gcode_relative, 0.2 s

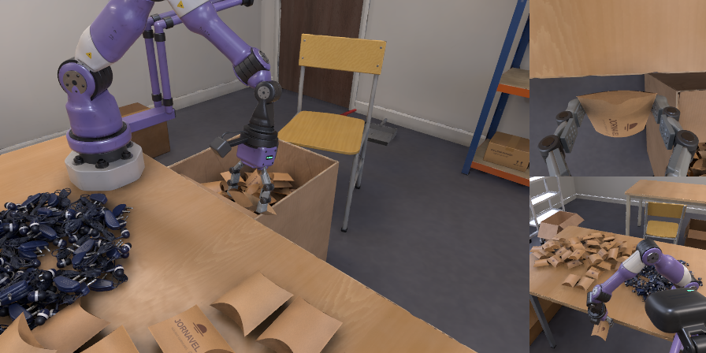R 285 132 751, 0 -27 -96, -100 -1 0, 67. Camera 715 -288 1171, -58 63 -52, 73 68 1

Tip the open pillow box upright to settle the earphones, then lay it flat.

G91 G1 X0.5 Y-0.8 Z-5.1 A-13.6 B-0.5 C0.0 S63.1
